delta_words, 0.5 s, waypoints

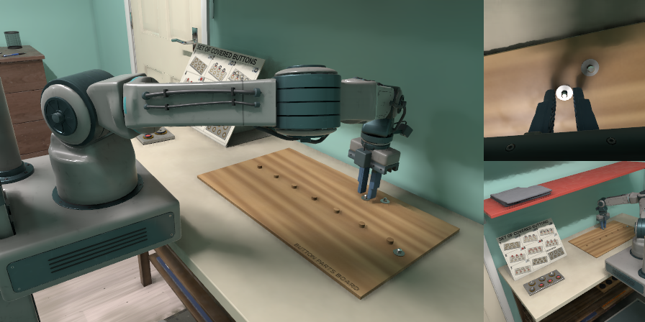R 312 454 807, 1 100 0, 50 0 -86, 21. Base. Camera 484, 1 43 90, 100 -2 0

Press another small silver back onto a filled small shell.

R down 6 close 21 B500500500
